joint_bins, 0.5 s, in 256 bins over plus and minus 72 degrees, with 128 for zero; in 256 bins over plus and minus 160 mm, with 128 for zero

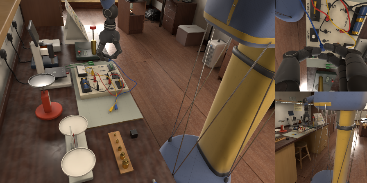R joints 80 50 -108 115 -69 -19 144, 609 -285 901, 3 -2 -100, 99 16 2, 0, tips 0 -11 159, 15 16 162, -15 0 157. Torso joints 892. Base. Camera 734 730 1431, -24 -77 -59, -97 24 9

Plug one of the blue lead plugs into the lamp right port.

106 147 142 103 167 188 120 0 128 128 128 128 128 128 128 128 128 127 128 128 128
